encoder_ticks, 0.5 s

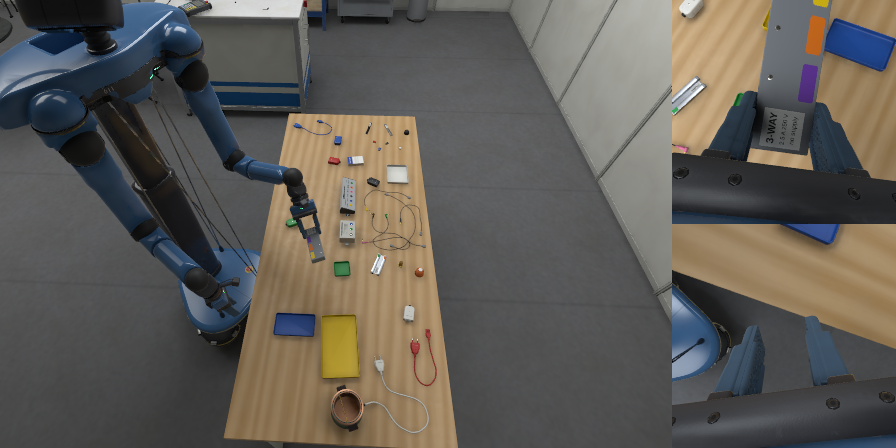R joints 9 2 97 11 -84 111, 503 -240 945, 27 15 -95, 85 -51 16, 40. L joints -1 9 101 21 -73 134, 609 128 1058, 57 -35 -75, -68 -71 -19, 49. Torso joints 845. Base. Camera 1125 -514 2206, -32 51 -80, 85 53 -1
2152,2067,3150,2176,1091,3309,40,2033,2146,3192,2284,1221,3569,49,845,0,0,2048

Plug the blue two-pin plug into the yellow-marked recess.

2018,2097,3110,2171,1041,3214,40,2034,2145,3194,2285,1222,3568,40,845,0,0,2048
